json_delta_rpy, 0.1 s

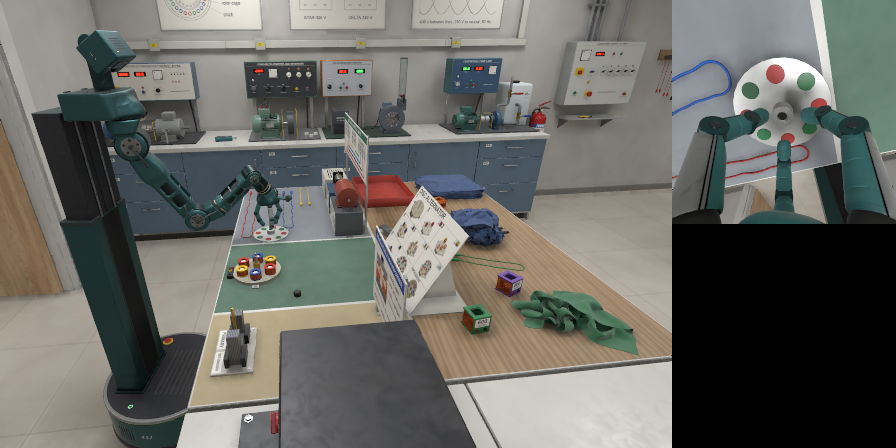R 489 187 57, 0 0 -100, -66 -75 0, 44, tips 0 -29 153, 27 16 152, -26 15 152. Base. Camera 791 -1304 752, -1 91 -42, 100 1 -1

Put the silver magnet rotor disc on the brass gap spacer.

{"arm": {"position": {"x": 0.0, "y": 0.0, "z": -8.1}, "grip": 0.24, "thumb": {"thumb_x": 0.0, "thumb_y": 2.3, "thumb_z": 0.0}, "index": {"index_x": -2.2, "index_y": -1.3, "index_z": 0.0}, "middle": {"middle_x": 1.4, "middle_y": -0.8, "middle_z": 0.0}}}
